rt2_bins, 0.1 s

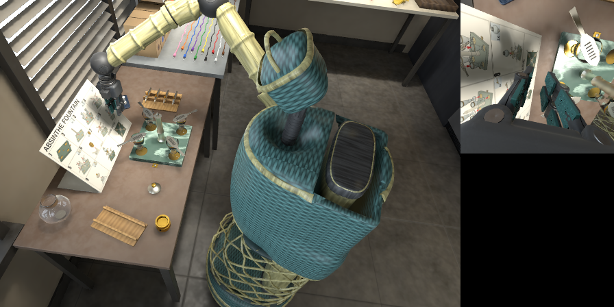R 814 -102 957, 0 1 -100, -99 -16 0, 25. Base. Camera 35 593 1869, 19 -59 -78, -92 -39 7

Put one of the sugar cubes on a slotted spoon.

0 140 113 131 128 129 150 199 128 128 128
